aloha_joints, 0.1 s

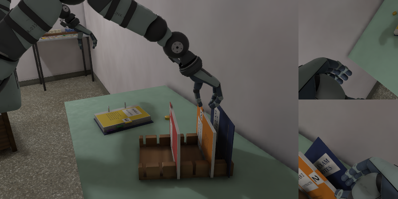R joints 137 16 0 83 18 -15 1, 621 -364 198, -2 3 -100, 89 -45 -3, 18, tips 13 24 104, 17 55 106, 3 55 105, -11 55 102. L joints 170 22 -32 107 -18 -28 -42, 466 401 278, -1 1 -100, -96 26 1, 50, tips 13 -8 105, 18 -70 105, 3 -71 105, -10 -71 102. Torso joints 672. Base. Camera 171 -893 488, 41 83 -37, 89 -46 -4
[2.963, 0.384, -0.555, 1.874, -0.317, -0.484, -0.734, 0.62, 0.013, -0.008, 0.105, 0.018, -0.070, 0.105, 0.003, -0.071, 0.105, -0.010, -0.071, 0.102, 2.395, 0.288, -0.003, 1.456, 0.319, -0.270, 0.015, 0.23, 0.013, 0.024, 0.104, 0.017, 0.055, 0.106, 0.003, 0.055, 0.105, -0.011, 0.055, 0.102, 0.672, 0.000, 0.000, 0.000]

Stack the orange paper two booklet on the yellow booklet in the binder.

[2.964, 0.384, -0.556, 1.874, -0.317, -0.484, -0.735, 0.62, 0.013, -0.008, 0.105, 0.018, -0.070, 0.105, 0.003, -0.071, 0.105, -0.010, -0.071, 0.102, 2.390, 0.286, -0.017, 1.460, 0.311, -0.242, -0.006, 0.23, 0.013, 0.024, 0.104, 0.017, 0.055, 0.106, 0.003, 0.055, 0.106, -0.011, 0.055, 0.102, 0.672, 0.000, 0.000, 0.000]
